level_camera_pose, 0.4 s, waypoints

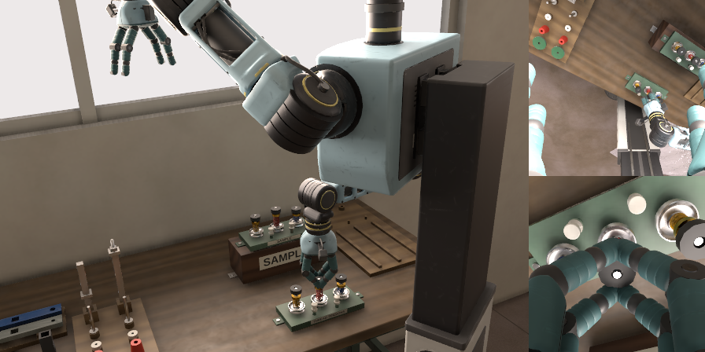R 95 690 1029, 0 100 0, -100 0 -4, 0, tips 19 -2 130, 19 3 130, -19 3 130, -19 -2 130. L -273 171 1113, 0 100 0, 60 0 80, 112, tips 19 66 131, 19 -66 131, -19 -66 131, -19 66 131. Base. Camera 777, -2 37 93, 100 5 0
R524672507500600500400500496000t500500500i500500500m500500500r500500500 L432543528500600500560500580112t500500500i500500500m500500500r500500500 B500500500

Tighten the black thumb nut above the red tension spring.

R524672507500600500449500586000t499510495i500484491m500485492r500516491
